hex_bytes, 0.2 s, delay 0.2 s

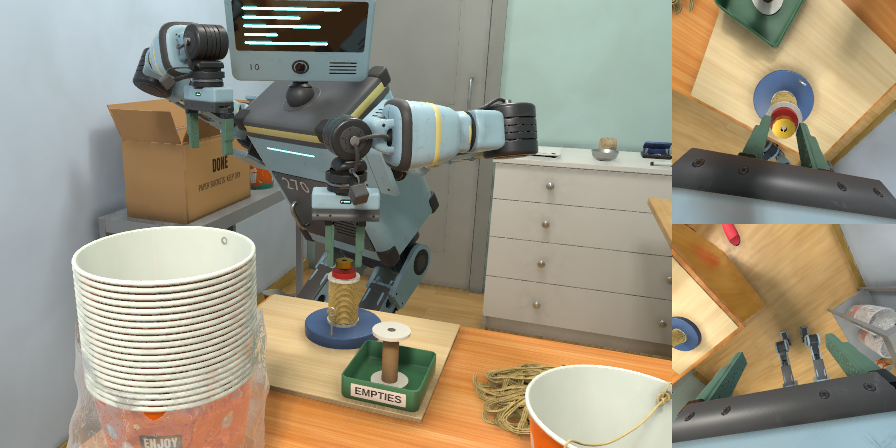R -261 191 1264, 0 100 0, -72 0 70, 110. L 20 340 980, 0 100 0, -100 0 1, 37. Base. Camera 485, 0 27 96, 100 -2 0

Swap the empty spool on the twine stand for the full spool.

8008008008008008000008008008008077FD281AA3800800800
